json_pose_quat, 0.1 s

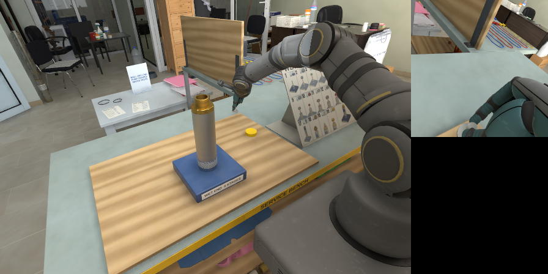R 689 -150 846, 29 17 -94, 50 -87 0, 1, tips 13 28 104, 13 48 105, 5 37 55. Base. Camera -7 364 1273, 74 -38 -56, -50 -86 -7
{"arm": {"position": [0.689, -0.150, 0.846], "rotation": [0.046, -0.951, -0.255, -0.167], "gripper": 0.001, "thumb": [0.013, 0.028, 0.104], "index": [0.013, 0.048, 0.105], "middle": [0.005, 0.037, 0.055]}, "base": [0.000, 0.000, 0.000]}

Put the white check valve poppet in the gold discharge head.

{"arm": {"position": [0.666, -0.124, 0.907], "rotation": [0.049, -0.946, -0.274, -0.166], "gripper": 0.000, "thumb": [0.014, 0.037, 0.102], "index": [0.014, 0.040, 0.103], "middle": [0.005, 0.038, 0.053]}}
